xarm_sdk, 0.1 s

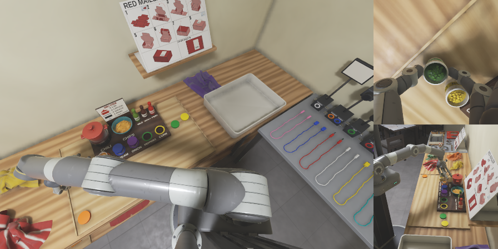R 150 786 58, 2 12 -99, 98 -19 0, 48, tips 0 -37 176, 30 125 157, 0 34 178, -30 123 158. Base. Camera 7 160 922, 51 2 -86, 4 -100 0
arm.set_servo_cartesian([149.7, 786.2, 58.0, 179.9, -7.0, 79.1])
arm.set_gripper_position(268)
arm.move_thumb(0.0, -37.1, 175.8)
arm.move_index(30.3, 124.5, 157.0)
arm.move_middle(0.0, 34.3, 177.9)
arm.move_ring(-30.3, 123.3, 158.3)
base.move(0.0, 0.0, 0.0)

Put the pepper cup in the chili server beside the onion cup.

arm.set_servo_cartesian([149.9, 786.2, 58.1, 179.8, -7.0, 79.2])
arm.set_gripper_position(183)
arm.move_thumb(0.0, -32.9, 174.9)
arm.move_index(30.3, 119.5, 161.0)
arm.move_middle(0.0, 27.0, 176.1)
arm.move_ring(-30.3, 121.3, 159.3)
base.move(-0.1, 0.0, 0.0)
